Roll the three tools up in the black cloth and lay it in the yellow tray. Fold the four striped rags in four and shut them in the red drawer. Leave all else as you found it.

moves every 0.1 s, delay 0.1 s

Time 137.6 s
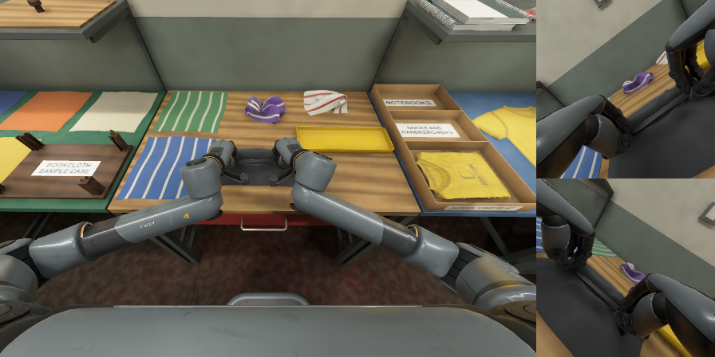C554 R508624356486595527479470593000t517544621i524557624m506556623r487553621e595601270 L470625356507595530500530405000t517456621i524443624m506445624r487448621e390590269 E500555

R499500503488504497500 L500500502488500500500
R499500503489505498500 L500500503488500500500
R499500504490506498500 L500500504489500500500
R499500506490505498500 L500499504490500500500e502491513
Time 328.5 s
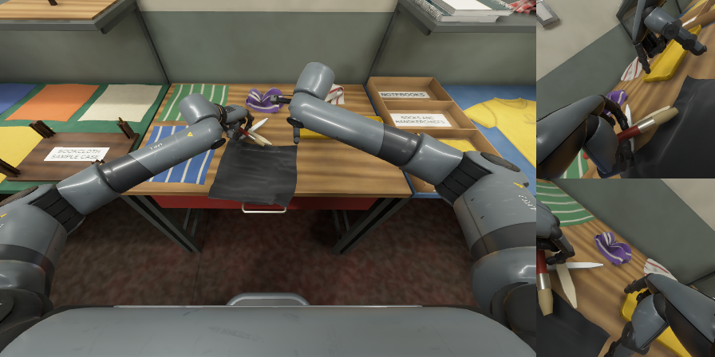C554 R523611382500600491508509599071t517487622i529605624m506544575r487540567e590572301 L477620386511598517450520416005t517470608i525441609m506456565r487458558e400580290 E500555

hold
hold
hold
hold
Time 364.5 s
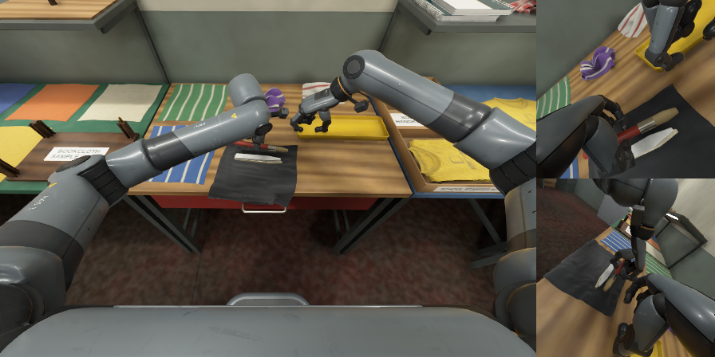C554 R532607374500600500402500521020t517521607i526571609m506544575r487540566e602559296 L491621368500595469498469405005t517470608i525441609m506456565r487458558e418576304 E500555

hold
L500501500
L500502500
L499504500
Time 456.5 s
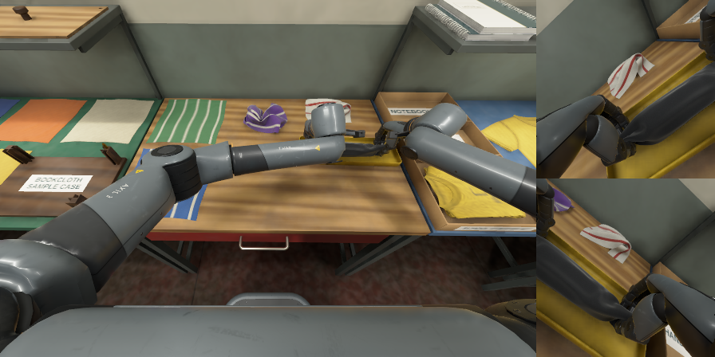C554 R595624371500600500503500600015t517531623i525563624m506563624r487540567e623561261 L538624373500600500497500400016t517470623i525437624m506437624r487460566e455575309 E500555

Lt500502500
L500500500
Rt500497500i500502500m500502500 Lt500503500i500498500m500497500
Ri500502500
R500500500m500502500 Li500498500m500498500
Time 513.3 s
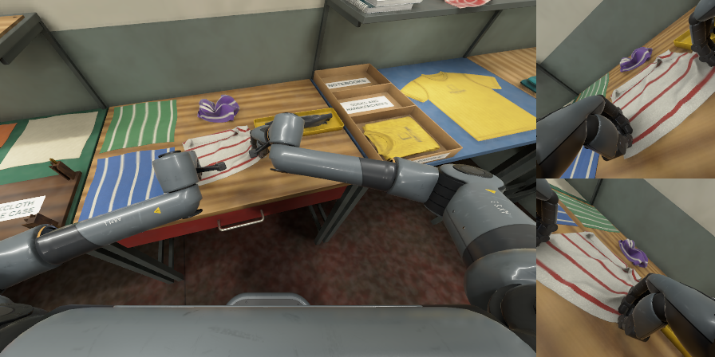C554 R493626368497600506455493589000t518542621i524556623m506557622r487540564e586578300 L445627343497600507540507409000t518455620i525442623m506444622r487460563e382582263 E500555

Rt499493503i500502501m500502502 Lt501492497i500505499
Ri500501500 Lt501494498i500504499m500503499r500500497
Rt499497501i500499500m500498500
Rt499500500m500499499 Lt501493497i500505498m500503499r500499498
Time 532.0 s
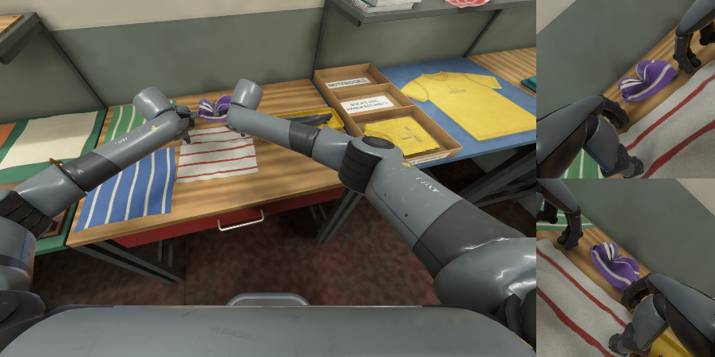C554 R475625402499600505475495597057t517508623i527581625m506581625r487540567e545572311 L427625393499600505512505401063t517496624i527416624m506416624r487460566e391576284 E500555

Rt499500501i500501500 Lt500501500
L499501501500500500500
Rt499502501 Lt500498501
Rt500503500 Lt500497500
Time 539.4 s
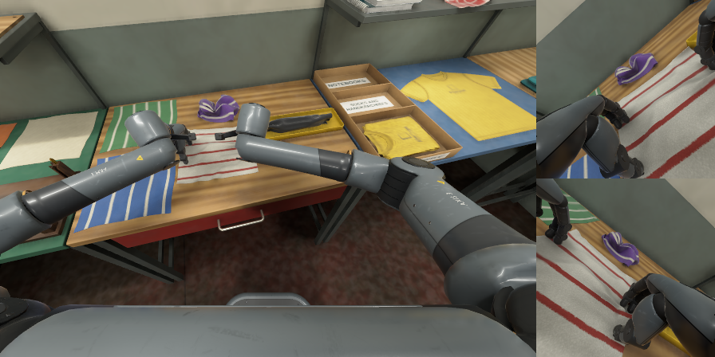C554 R482625376499600503483497599031t517523623i526571624m506570625r487540566e566580306 L429626370499600502516502401065t517497623i527416625m506416625r487460567e381573270 E500555

Rt500505500i500498500m500498500r500500499 L500503501499500500500t500491501i500503500m500504500r500500499
Rt501509499i500496500m500496499r500500497 Lt501484500i500506499m500507499r500500497
Rt501512498i500495499m500494498 Lt501481500i499508500m500508499
Rt501508498r500500497 Lt501486499i500506499m500506499r500500497
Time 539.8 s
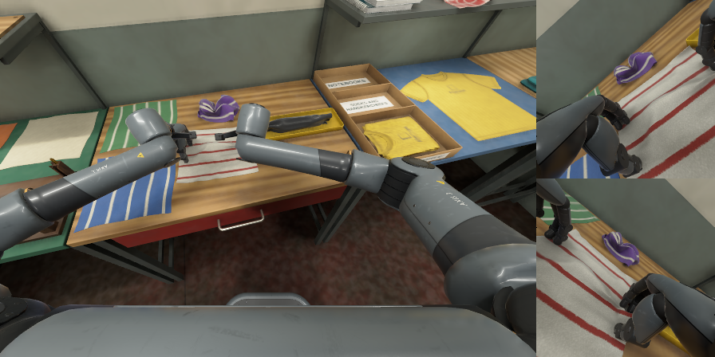C554 R482626376499600503483497599020t517530622i525567624m506566623r487541564e566580307 L429626370500600500516500401048t517486623i526422624m506422624r487460564e382574271 E500555

Rt500501500i500499500m500498500r500500497 L499503501t501493500i500504500m500504500r500500497
Rt500497501m500501501r500500497 L499503500t500498500i500501500m500501500r500500499
Rt499496501 L499503499t500501500i500499500m500499500r500500502
Rr500501499 L500503498t500505500i500495500m500495501r500500504
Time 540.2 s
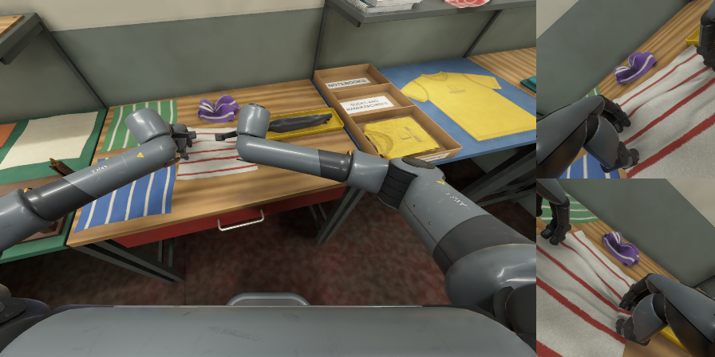C554 R482626376499600503483497599016t518533622i525566624m506565624r487541561e566580306 L429626370500600500516500401039t517481623i526425624m506425624r487460562e382573271 E500555

Rt499496501r500501501 L500503498t500503500i500498500m500498501r500500504
Ri500501500r500500502 L500503498t500505501i500498501m500498501
Rt500496501r500499502 L500503498t500502501i500500501m500500501
Rr500499502 L500503497t500498500i500501500m500501500
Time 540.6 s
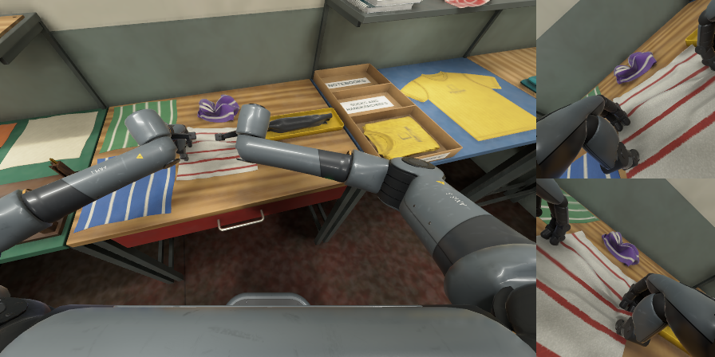C554 R482626376499600503483497599018t517532622i525567624m506565624r487541562e566580306 L429626370500600501516501401044t517482623i526422625m506422625r487460567e381573270 E500555

Rr500500502 L500503497t500493499i500504499m500504499r500500498
Rt499496501 L500503497t501488498i499507499m500507498r500500497
Rr500500501 L500503498t501483497i499509499m500509498r500500497
Rr500500501 L500503498t501484497i499508499m500508499r500500497
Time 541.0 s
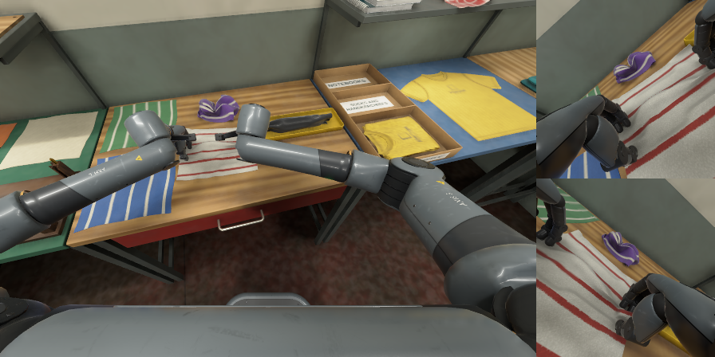C554 R482626376499600503483497599019t517531622i525567624m506565624r487541564e566580306 L430626368500600501516501401030t517474622i526427624m506427623r487460565e381573270 E500555

L500502498t501488498i499508499m500507499r500500497
L500502498t500494499i500506499m500505499r500500497
L501502498t500501501i500503500m500502500r500500497
Rr500500501 Lt499504501m500501501r500500497
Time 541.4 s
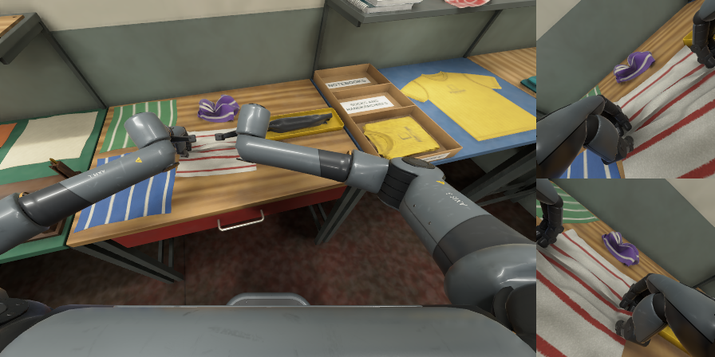C554 R482626376499600503483497599019t517531622i525567624m506565624r487541565e566580306 L430626368500600501516501401009t518460620i525435623m506436622r487460561e381573269 E500555

L500501499t499505502i500500501m500499502
Lt499505502i500499501r500499499
Lt500504502r500498500
Rm500501501 Lr500499502
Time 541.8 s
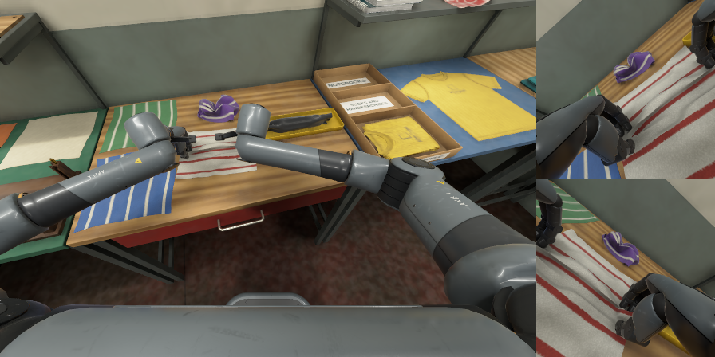C554 R482626376499600503483497599019t517531622i525567624m506565624r487541566e566580306 L430626367500600501516501401014t517466622i525435624m506435624r487459558e381573269 E500555

hold
Rt500496501 Lt500504500r500501503
Rm500501500r500500501 Lt499507501i500498501m500498501r500501505
Rt500495501i500501500m500502500 Lt499508501i500497501m500497501r500501505
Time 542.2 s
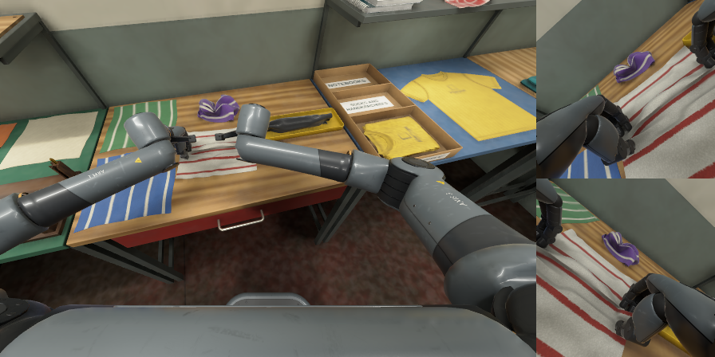C554 R482626376499600503483497599020t517530622i525567624m506566624r487541566e566580306 L430626367500600501516501401016t517467622i525435624m506435624r487459561e381573269 E500555

Lt500507501r500501504
Rt500495501 L500503500t500506501i500497500m500497500
Rt500497501i500499500m500499500 Lt500503501i500499500m500499500r500500501
Rt500501500i500500501 Lt500503501
Rt500508498i500496499m500495498r500500498 Lt500499500i500502500m500501500
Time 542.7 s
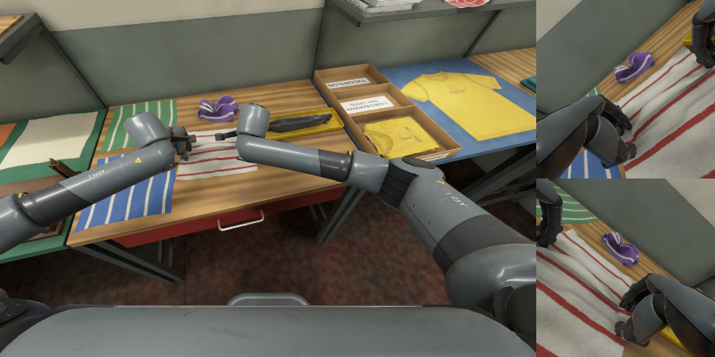C554 R482626376499600503483497599022t517529623i525568624m506567624r487541566e566580306 L430626367499600501516501401024t517472623i525432625m506432624r487460566e381573269 E500555

Rt501516496i499493498m500492497r500500497 Lt501494499i500504499m500503499r500500498
Rt501516496i499492498m500492498r500500497 Lt501489497i499507498m500506498r500500497
Rt501511497m500495499r500500497 Lt502483495i499509497m500508497r500500497
Rt501507498i500494499m500496499r500500497 Lt501486495m500507498r500500497
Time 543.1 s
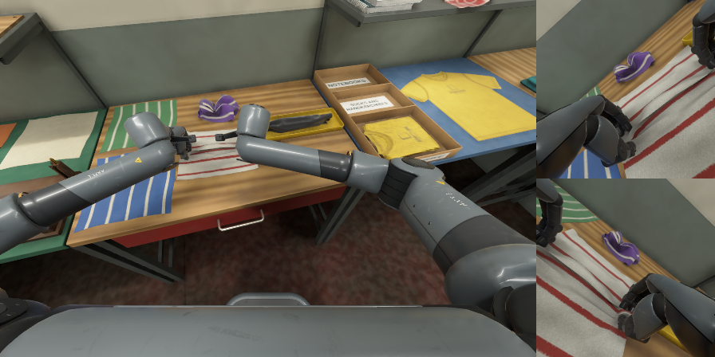C554 R482626376499600503483497599004t517541620i525563623m506560622r487541564e566580306 L430626367500600501516501401015t517467622i525436624m506436623r487460565e381573269 E500555

Rt501504499i500495499m500498500r500500497 Lt501491497i500505499r500500497
Rt501505499m500497500r500500497 Lr500500497
Rt501506498i500494499 Lt500495499i500504500m500502500r500500497
Rt502508498i499493499m500496499r500501497 Lt500494499i500505500m500503500
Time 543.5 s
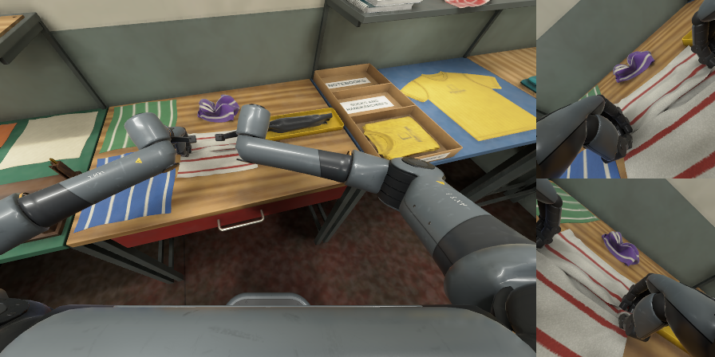C554 R482626376499600503483497599003t517541621i525562624m506558623r487541560e567580306 L430626367500600501516501401000t518456619i525441622m506442621r487460561e381573269 E500555

Rt502510497i499492498m500495498 Li500506499m500503499r500499498
Rt502511496i499491497m500495498 Lt501493498i499507498m500504499r500499498
Rt502511496m500494498r500501499 Lt501492497i499508498
Lm500503500r500499499
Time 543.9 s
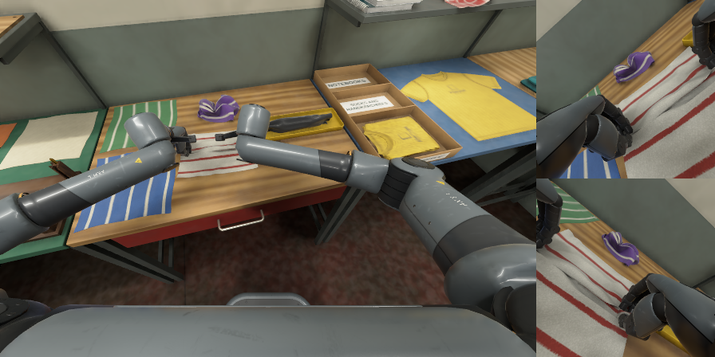C554 R482626376499600503483497599001t517542621i525562624m506557623r487542557e567580306 L430626367500600501516501401000t518455620i525442624m506445621r487459558e381573269 E500555

hold
Lt501491497i499508497m500503499r500498499
Rt502511496 Lm500503499
hold
Lt501491496i499509497m500503499
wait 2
R501500500 Lt501492497
R501498500 Lt501494498i499507497m500502499
R500495501e501494503 L499502500t501498499i500505498m500499500r500501502
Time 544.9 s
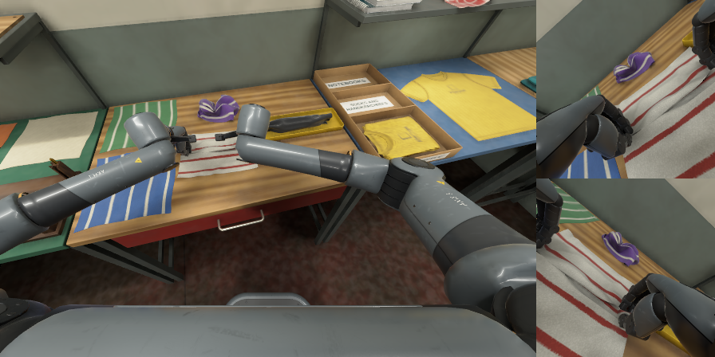C554 R482626376499600503483497599001t517542621i525562624m506557623r486543556e567580306 L430626367500600501516501401000t517455620i524443624m506447622r486457556e381573269 E500555

R500494501499500500500i499491497m500494497 Lt500506502i500500499m500495502r500501505
R500494500m500494497 Lt500514503i500495500m500491502r500503507
R499494500 Li500496501m500493502r500501506
R499495500 Lt499517502i501492501m500492501r500501505
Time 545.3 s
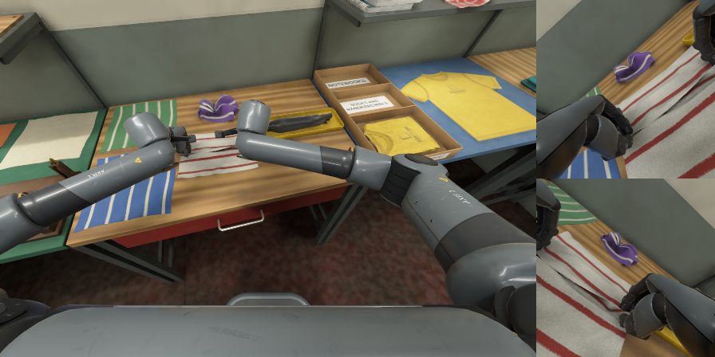C554 R482624376499600502484498599000t516543621i525561624m506557623r486543556e567579307 L430626367500600501516501401001t517459622i525442623m506442624r487459561e381573269 E500555

R500495500499500500500 Lt499513502i500497501m500497501r500500504
R500496501 Lt499517501i501494500m500494500
R500496501 L500502499t500512501i500498500m500497500
R500496500 Lt500515501i501494500m500494500
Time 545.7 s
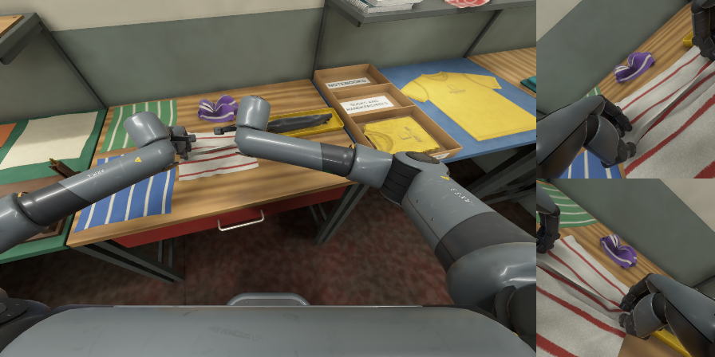C554 R482621376499600501484499599000t516543621i525561624m506557623r486543556e567578307 L430626367500600501516501401021t517472623i525435625m506435625r487459567e381573269 E500555

R500496500 Lt500510501i500497500m500497500
R499497500499500499500 Lt500512500i501494500m500494500
R499497500 Lt500508500i500497500m500497500
R499497500 Lt500510499i501494500m500494500
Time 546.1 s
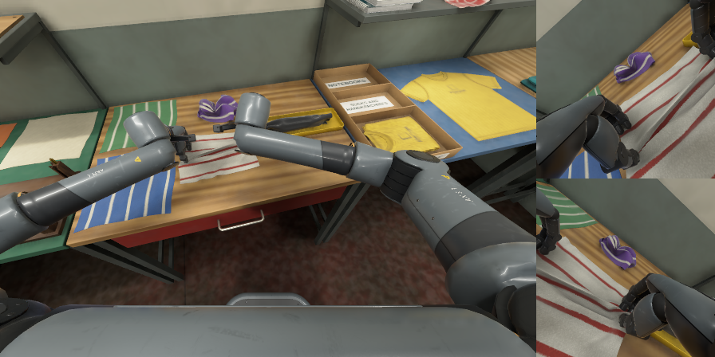C554 R482620376500600501484499599000t516543621i525560624m506557623r486543556e567577308 L430626367500600500516501401038t517484624i526429625m506429625r487459567e381573269 E500555

R500497500 Lt500507500
Lt500507500i501495500m500495500
R500499501
Lt500503500m500498500
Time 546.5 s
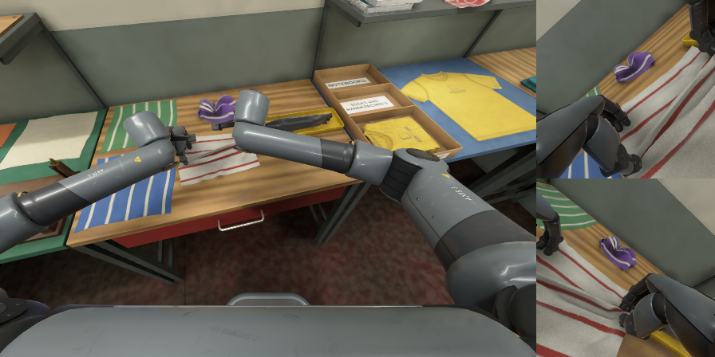C554 R482619376500600500484500599000t516543621i525560624m506557623r486543556e566576308 L430626367500600500516500401051t517491623i526423625m506423625r487459567e381573269 E500555

R500499500 Lt500501500i500501500m500501500
Lt500492500i500503499m500503499r500500499
Lt501486500i500506500m500506499r500500497
Lt501482499i499507500m500507499
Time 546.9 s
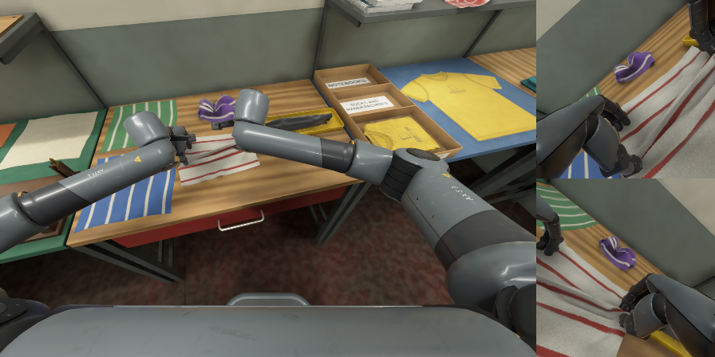C554 R482618376500600500484500599000t516543621i525560624m506557623r486543556e566576308 L430626367500600500516500401052t517491623i526423624m506423624r487459567e381573269 E500555

Lt500498500i500496500m500496500r500500501
R500502501 Lm500494501
R499502501 Lt499507501
Lt499507501
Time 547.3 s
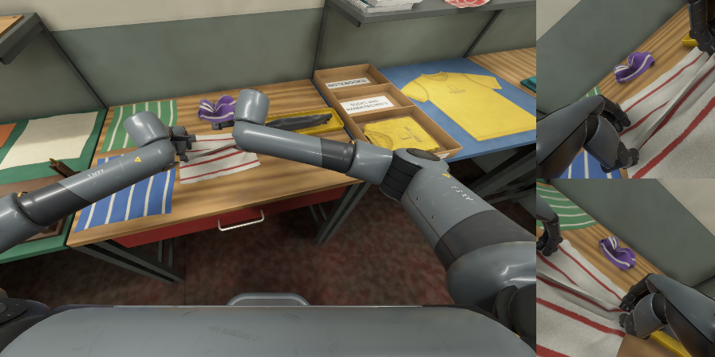C554 R482618376500600500484500599000t516543621i525560624m506557623r486543556e566576308 L430626367500600500516500401042t517481623i526423624m506423624r487459566e381573269 E500555

Lt500507501
hold
Lt500505500
hold
L500500499500497500500
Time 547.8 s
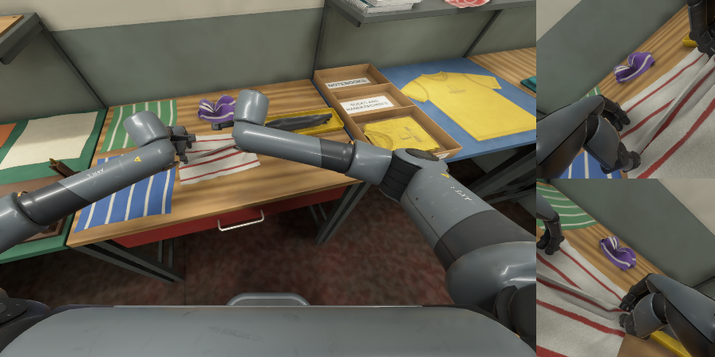C554 R482619376500600500484500599000t516543621i525560624m506557623r486543556e566576308 L430626367500600500516500401049t517486624i526421624m506421625r487459567e381573269 E500555

L500496499501494500500t500502500i500501500
L500494497501494500500t500496500m500502500
L502494493500495500500t500499500m500501500
L503496489500497500500t500498500
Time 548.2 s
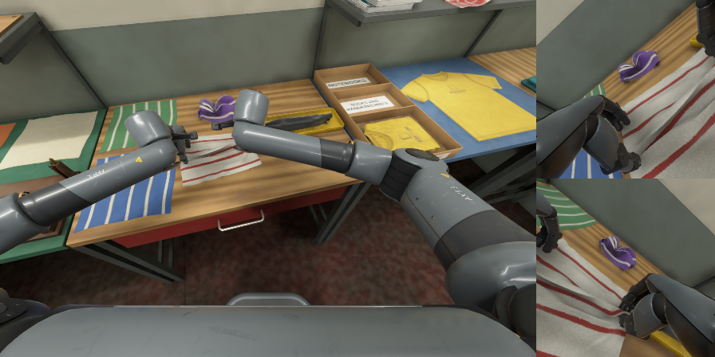C554 R482619376500600500484500599000t516543621i525560624m506557623r486543556e566576308 L430624366500600501524501403048t517486624i526422624m506422625r487459567e381573269 E500555

L503498487t501493499i500504500m500504499r500500499
L503500487t500497500i500502500m500501500r500501500e496495494
L504500488t500495499i500502500m500503499
L503503492t500501500m500499500
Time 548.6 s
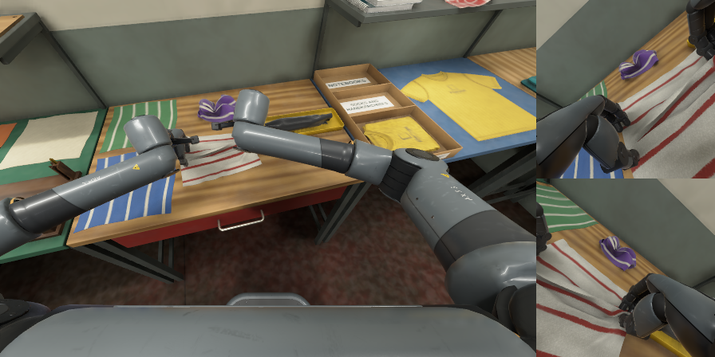C554 R482619376500600500484500599000t516543621i525560624m506557623r486543556e566576308 L431623361500600501525501403042t517482623i526424624m506424624r487460566e380572266 E500555

L500506497t500501500
L500507500
L500507500
L500505500
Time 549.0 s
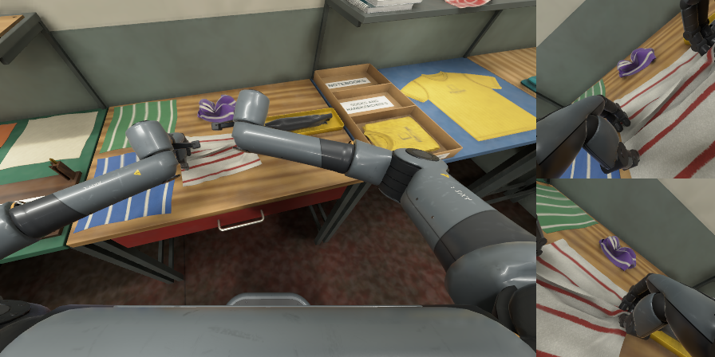C554 R482619376500600500484500599000t516543621i525560624m506557623r486543556e566576308 L432626359500600501525501403042t517482623i526424624m506424624r487460567e379573265 E500555

hold
hold
hold
L500502499t500503501i500497501m500498501
L501502498t500504501i500496501m500497501
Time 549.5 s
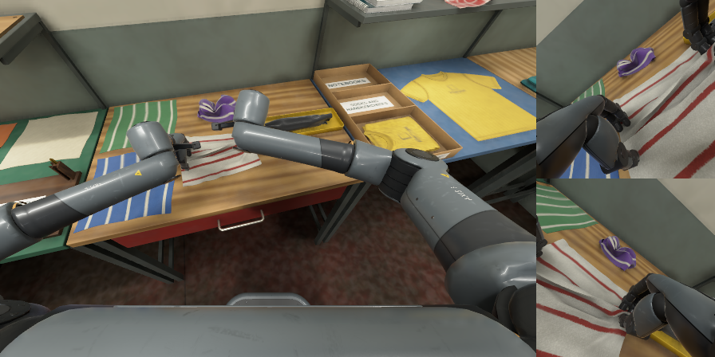C554 R482619376500600500484500599000t516543621i525560624m506557623r486543556e566577308 L432626359500600501525501403042t517482623i526424624m506424624r487460567e379573265 E500555

L501502497t500506501i500496500m500496500
L501503496i500499500m500498500
L500503496t501508500i500496500m500495500
L500503497t501507500i500498500m500498500
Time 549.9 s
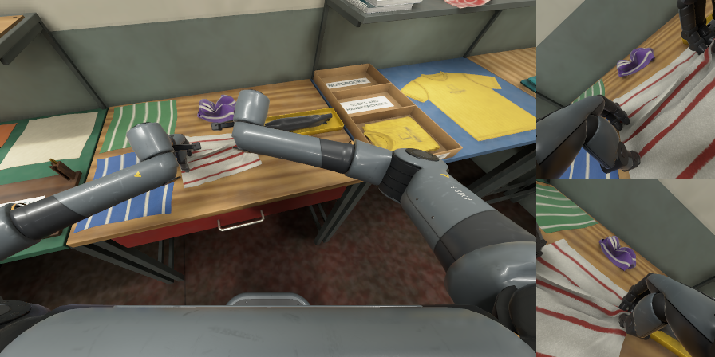C554 R482619376500600500484500599000t516543621i525560624m506557623r486543556e566576308 L432626358500600501525501403049t516485624i527420625m506420625r487460567e379573265 E500555

L501503497t501510500i500495500m500495500
L501503496t500507500i500498500m500498500
Lt500510499i500495500m500495500
L500502497t500508499i500496500m500495500
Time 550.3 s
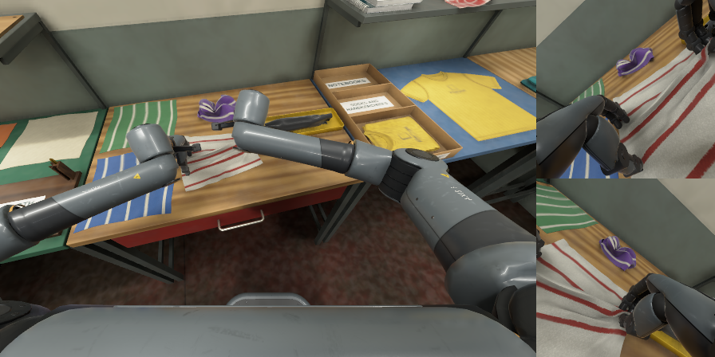C554 R482619376500600500484500599000t516543621i525560624m506557623r486543556e566576308 L432626357500600501525501403062t517494624i527416625m506416625r487460567e379573264 E500555

L500502496t500508499i500495500m500494500
L500502497t500507499i500496500m500493500
L501502497i500496500m500492500
L501501497
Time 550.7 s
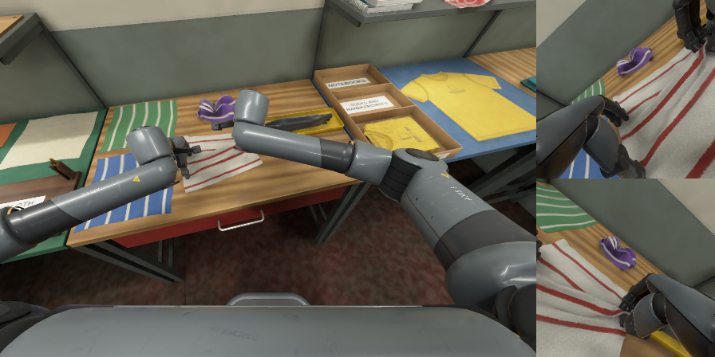C554 R482619376500600500484500599000t516543621i525560624m506557623r486543556e566576308 L433626356500600501525501403076t517503623i527410625m506410624r487460567e379573264 E500555

Lt500501500m500495500
Lt500494501m500502500
Lt500488502i500503500m500506500r500499498
Lt500482501i500506500m500510500r500500497
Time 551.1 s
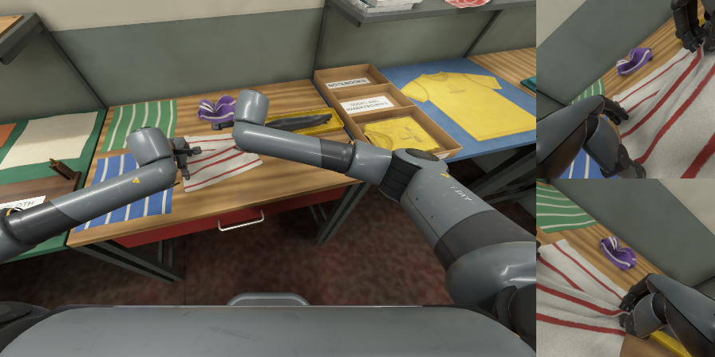C554 R482619376500600500484500599000t516543621i525560624m506557623r486543556e566576308 L433626355500600501525501403077t517501623i528408625m506407624r487460567e378573263 E500555

Lt501483501i500507500m500509500r500500497
Lt501489500r500500497
Lt500506499i500497499m500495500r500500503
Lt500513499i501493499m500491500
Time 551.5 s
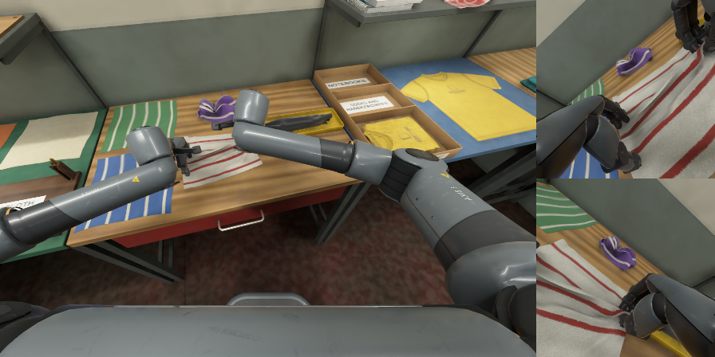C554 R482619376500600500484500599000t516543621i525560624m506557623r486543556e566576308 L433626355500600500525500403055t517488624i527415625m506417624r487460563e378573263 E500555

Lt500514499i501494500
Lt501511499
hold
Lm500498501
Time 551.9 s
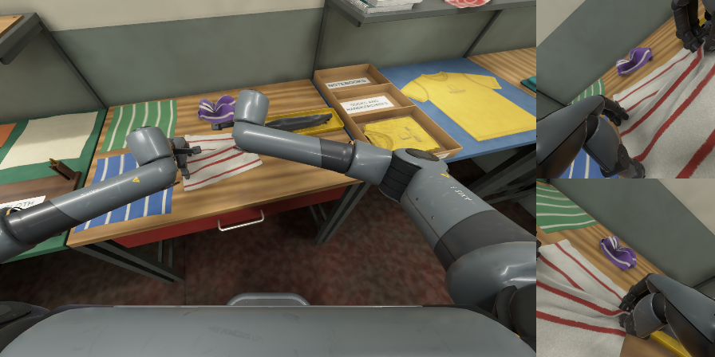C554 R482619376500600500484500599000t516543621i525560624m506557623r486543556e566576308 L433626356500600501525501403076t517501623i528408625m506409624r487460567e378573263 E500555

hold
Lt500502500
hold
L500497500t500501500m500497500
L501493500t500497500i500503500m500501500
L501492502500499500500t500494501i500502500m500503500
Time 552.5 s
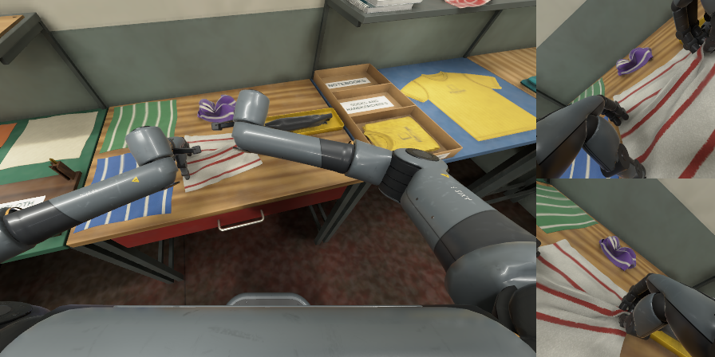C554 R482619376500600500484500599000t516543621i525560624m506557623r486543556e566576308 L433625355500600501525501403077t517502623i528408625m506407625r487460567e378572263 E500555

L501493503t500488501i500504500m500507499r500500497
L501496504t500497500i500502500m500502500r500499500
L500498505500499500500t500495500i500504500m500505500r500500501
L500499505t500498500i500504500m500505501
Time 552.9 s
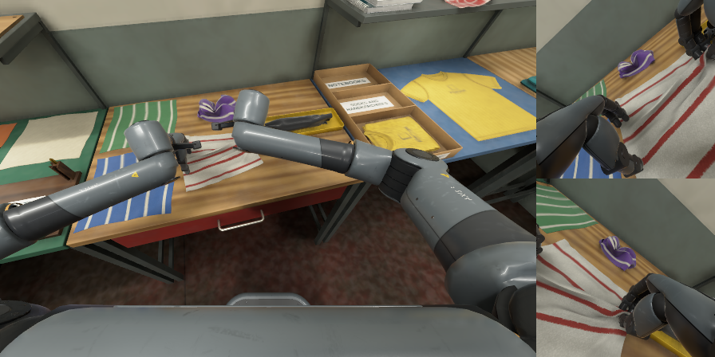C554 R482619376500600500484500599000t516543621i525560624m506557623r486543556e566576308 L433623357500600501526501404065t517493624i527412625m506413624r487459566e379572264 E500555

L500499504t500494500i499507500m500505500
L500499504501499500500t499492500i500504500m500505500
L500500504t499490500i499506500m500505500
L500500504500499500500i500505500m500505500
